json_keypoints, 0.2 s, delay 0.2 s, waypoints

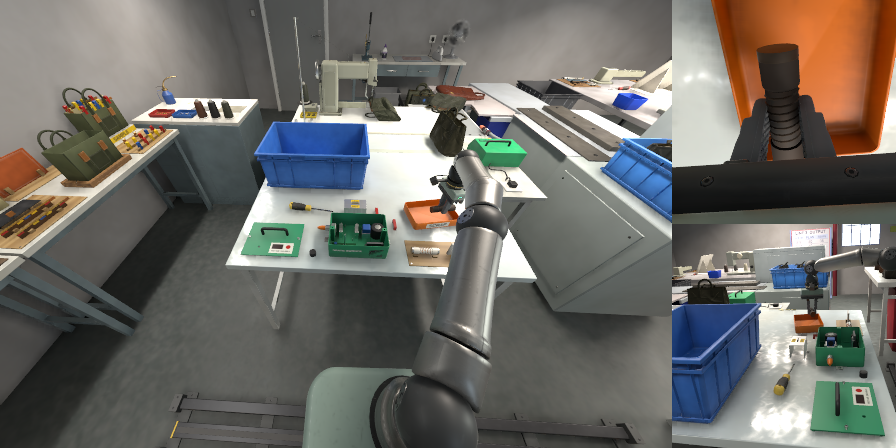R 719 -278 71, 2 1 -100, 99 16 2, 22. Base. Camera 13 151 703, 69 2 -72, 2 -100 0
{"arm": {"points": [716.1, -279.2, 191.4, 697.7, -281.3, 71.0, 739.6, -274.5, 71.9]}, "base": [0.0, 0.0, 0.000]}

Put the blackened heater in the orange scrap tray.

{"arm": {"points": [718.0, -285.4, 188.4, 710.8, -286.3, 68.2, 730.8, -283.1, 68.7]}, "base": [0.1, 0.4, 0.000]}
